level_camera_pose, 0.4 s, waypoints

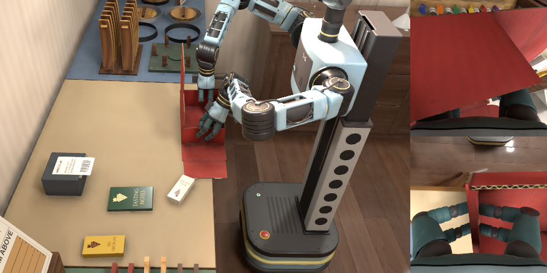R 47 952 1304, -1 100 -1, 6 -1 -100, 5, tips 19 -15 106, 19 6 100, -19 6 100, -19 -14 103. L 42 950 1095, -48 83 -28, 10 -27 -96, 0, tips 18 9 129, 19 -4 126, -19 -2 125, -19 12 130. Base. Camera 1803, 3 66 75, 100 -5 0
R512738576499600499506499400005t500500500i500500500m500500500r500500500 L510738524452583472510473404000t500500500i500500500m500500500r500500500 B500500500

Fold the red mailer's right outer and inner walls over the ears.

R512740576500600500507500400009t500497501i500503506m500503506r500497504 L510739524453584472510473404000t501492496i500510495m500507496r500482491
